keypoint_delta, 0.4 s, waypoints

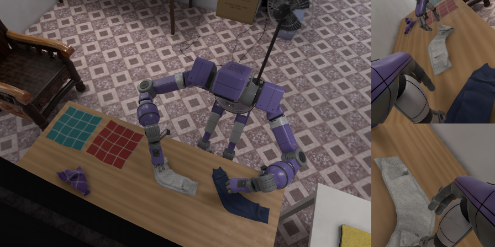R -121 1294 521, -1 100 3, 19 3 -98, 48, tips 15 15 124, 24 78 125, 6 78 125, -10 41 66. L 259 1222 361, 0 100 0, 98 0 -18, 24, tips 15 -19 124, 15 -74 125, 7 -43 74, -10 -40 66. Base. Camera 2184, 1 86 52, 100 -1 0

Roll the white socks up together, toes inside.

R484513583518509398515459416t500500500r500500500 L500500500496500501505500499t500500500i500500500m500500500r500500500 B500500500
